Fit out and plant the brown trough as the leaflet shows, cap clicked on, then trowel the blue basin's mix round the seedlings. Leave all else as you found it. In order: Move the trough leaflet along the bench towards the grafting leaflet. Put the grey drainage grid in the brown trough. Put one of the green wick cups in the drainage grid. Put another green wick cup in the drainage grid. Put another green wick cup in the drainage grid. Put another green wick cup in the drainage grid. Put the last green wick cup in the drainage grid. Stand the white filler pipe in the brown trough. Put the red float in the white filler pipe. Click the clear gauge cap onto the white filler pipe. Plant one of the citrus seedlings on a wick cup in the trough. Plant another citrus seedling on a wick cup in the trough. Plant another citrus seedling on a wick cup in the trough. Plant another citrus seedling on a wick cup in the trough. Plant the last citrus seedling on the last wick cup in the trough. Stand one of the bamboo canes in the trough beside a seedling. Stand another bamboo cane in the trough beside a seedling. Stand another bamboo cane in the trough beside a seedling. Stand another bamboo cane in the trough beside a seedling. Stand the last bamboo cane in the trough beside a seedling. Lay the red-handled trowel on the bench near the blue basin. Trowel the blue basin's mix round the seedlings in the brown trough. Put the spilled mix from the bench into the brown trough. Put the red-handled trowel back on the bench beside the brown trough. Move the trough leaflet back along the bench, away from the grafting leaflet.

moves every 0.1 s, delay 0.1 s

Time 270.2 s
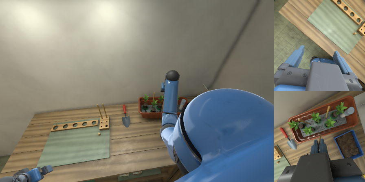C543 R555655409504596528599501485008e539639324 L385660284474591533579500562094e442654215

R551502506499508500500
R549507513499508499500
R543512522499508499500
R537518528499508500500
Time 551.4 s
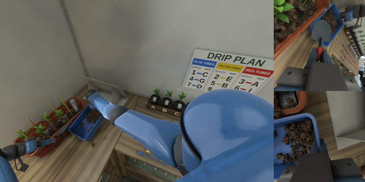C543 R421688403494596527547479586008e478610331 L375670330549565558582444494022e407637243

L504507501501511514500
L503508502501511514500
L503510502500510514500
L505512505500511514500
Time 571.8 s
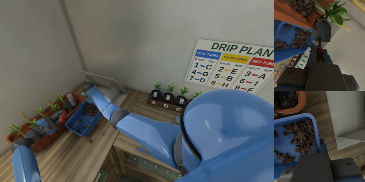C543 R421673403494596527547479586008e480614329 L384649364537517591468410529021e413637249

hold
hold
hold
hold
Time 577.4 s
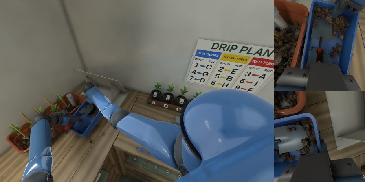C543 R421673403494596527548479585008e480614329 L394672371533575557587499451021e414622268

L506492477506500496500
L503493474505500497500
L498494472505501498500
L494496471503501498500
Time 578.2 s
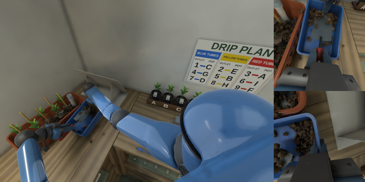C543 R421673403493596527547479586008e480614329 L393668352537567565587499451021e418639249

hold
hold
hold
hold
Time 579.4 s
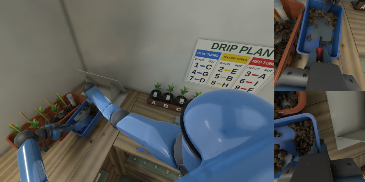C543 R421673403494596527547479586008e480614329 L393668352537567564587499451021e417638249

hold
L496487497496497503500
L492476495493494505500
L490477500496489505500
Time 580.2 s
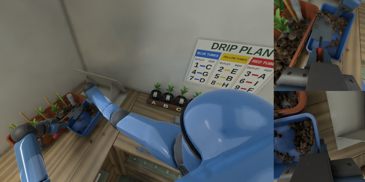C543 R421673403493596527547479586008e480614329 L386660353517574565596502472021e418638251

L476503513495491486500
L481502511494492484500
L489499508493493485500
L497497506493493485500
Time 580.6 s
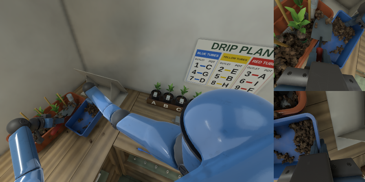C543 R421673403494596527547479586008e480614329 L377661359522576561598481489021e410628259

L502495505493492485500
L504494504493491486500
L504494504493492486500
L505494504493492485500
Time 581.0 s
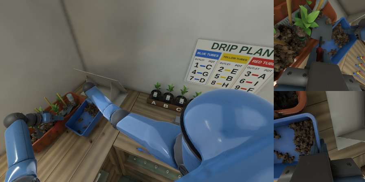C543 R421673403493596527547479586008e480614329 L376659362532576556591459504021e405620265

L504494504493492485500
L504493503494491485500
L505492503496490485500
L505492502497490485500
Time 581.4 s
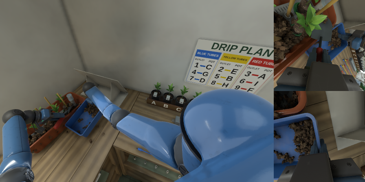C543 R421673403494596527547479586008e480614329 L378657364543574553578440521021e401612269

L505492500498490485500
L504492500500489486500
L504492499501489486500
L504491499501489485500
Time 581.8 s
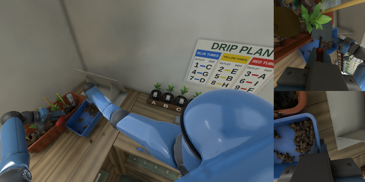C543 R421673403493596527547479586008e480614329 L380654365549565558558426534021e400613268

L504491499502489485500
L505491499502489486500
L504493499502489485500
L504494499503489485500
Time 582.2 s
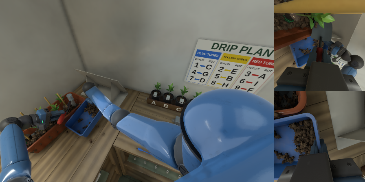C543 R421673403494596527547479586008e480614329 L382651365552552568533415541021e402620263

L503495498503490485500
L503496498503491484500
L503497499504491484500
L503498499504492484500
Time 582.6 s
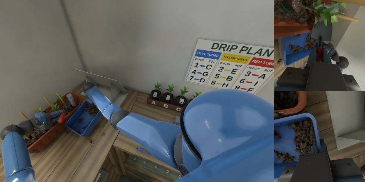C543 R421673403493596527547479586008e480614329 L383649365551537578505409540021e405626258

L503498498504492484500
L502498498505492484500
L502498498505493485500
L502499499502496491500
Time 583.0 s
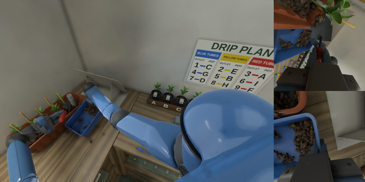C543 R421673403494596527547479586008e480614329 L384649364547520586477409533021e408632253

L501499499501498497500
hold
L501499500500500500500
L501498500
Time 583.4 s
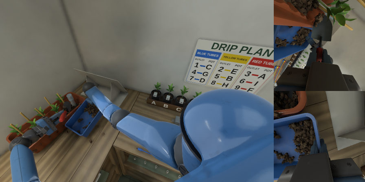C543 R421673403494596527547479586008e480614329 L384649364545514588468410530021e410634251

hold
L500499499
hold
hold
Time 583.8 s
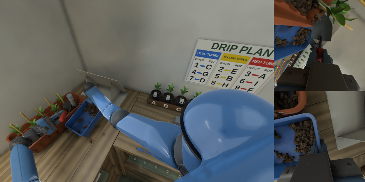C543 R421673403493596527547479586008e480614329 L384649364545514588468410531021e410633252

hold
hold
hold
hold
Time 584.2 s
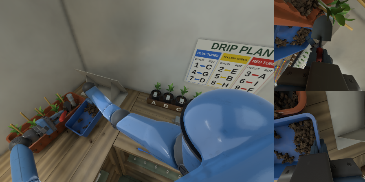C543 R421673403494596527547479586008e480614329 L384649364545514588468410531021e410633252

hold
hold
hold
L503494492501505506500
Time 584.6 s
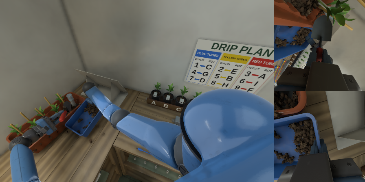C543 R421673403493596527547479586008e480614329 L384649364545514588468410531021e410633252

L506489485502509512500
L505490486502511515500
L504495489501511515500
L502497492501511514500
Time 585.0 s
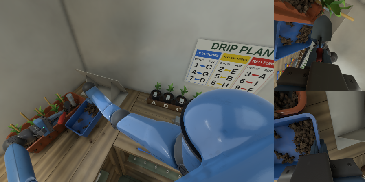C543 R421673403494596527547479586008e480614329 L386646360552520583486406531021e408633251

L502498493502511514500
L502498493502511515500
L503500492501511515500
L502500491501511514500
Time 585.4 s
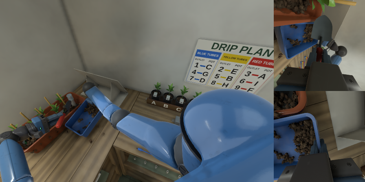C543 R421673403494596527547479586008e480614329 L387645356560531574512405529021e406630253

L502502491502511514500
L502503492502511515500
L502503492501511515500
L501503492501510514500
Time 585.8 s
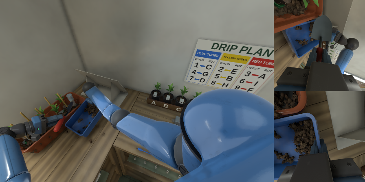C543 R421673403494596527547479586008e480614329 L387647353563543565538410523021e404627256

L501504492502510514500
L501504492502511514500
L501505492501511514500
L501506491501511515500
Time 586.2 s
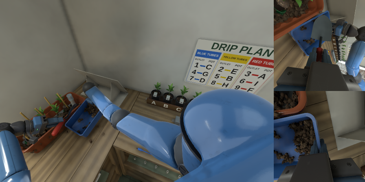C543 R421673403494596527547479586008e480614329 L388649350562556555560421512021e404626257

L501506491502511515500
L500507491502510514500
L500508491501510514500
L500509491501511515500
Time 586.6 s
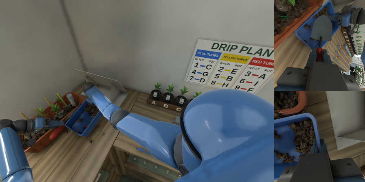C543 R421673403494596527547479586008e480614329 L387652346556568547577437499021e405626258

L500510491502511515500
L500512490502511514500
L500512490501511514500
L499513490501510514500
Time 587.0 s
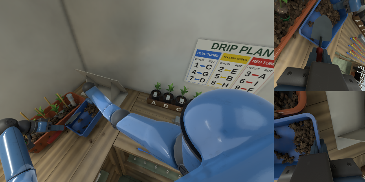C543 R421673403494596527547479586008e480614329 L387657342547579540588456483021e408629257

L499515490502510515500
L500516492502511515500
L502516496502511514500
L506514510503509513500
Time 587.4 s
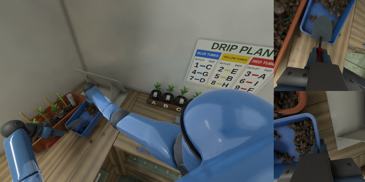C543 R421673403494596527547479586008e480614329 L387664338534587535592477468021e413633255

L510511525504508512500
L513508531506507510500
L514507531507506507500
L515506531509503502500
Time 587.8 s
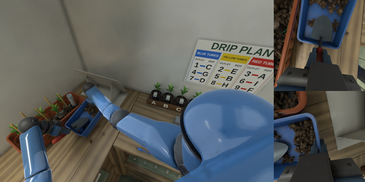C543 R421673403494596527547479586008e480614329 L391670347523590537589496455021e417633258

L517504531511501497500
L518502531511500495500
L516501529509500495500
L508495513507500496500
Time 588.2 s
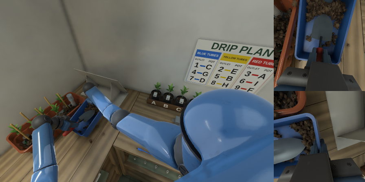C543 R421673403494596527547479586008e480614329 L398673361526583549587502451021e419631262

L499489496506500496500
L492488483507500496500
L488490476507500496500
L486493472504500497500
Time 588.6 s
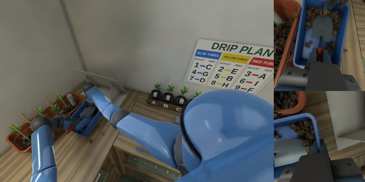C543 R421673403493596526547480586008e480614329 L398670361531576557587501452021e419633258

L486496474502500499500
L492499485
hold
hold
